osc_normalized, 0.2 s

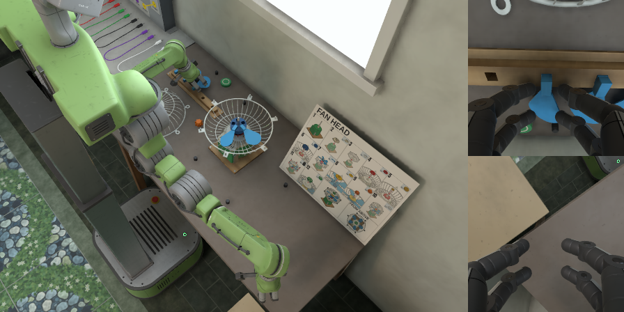R 122 -669 99, 0 1 -100, 56 83 1, 36, tips 19 -26 147, 18 26 146, -18 26 147, -18 -26 147. L 504 150 45, 36 0 -93, 0 100 0, 24, tips 18 20 147, 18 -20 147, -18 -20 147, -18 20 147. Base. Camera -165 -854 1350, 35 40 -84, 75 -66 0

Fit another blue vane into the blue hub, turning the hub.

[0.000, 0.000, 0.000, 0.000, 0.000, 0.000, 0.43, 0.000, 0.000, 0.000, 0.000, 0.000, 0.000, 0.000, 0.000, 0.000, 0.000, 0.000, 0.000, 0.000, 0.000, 0.000, 0.000, 0.000, 0.000, 0.70, 0.000, -0.019, -0.002, 0.000, 0.026, -0.002, 0.000, 0.019, 0.000, 0.000, -0.021, -0.001, 0.000, 0.000, 0.000]
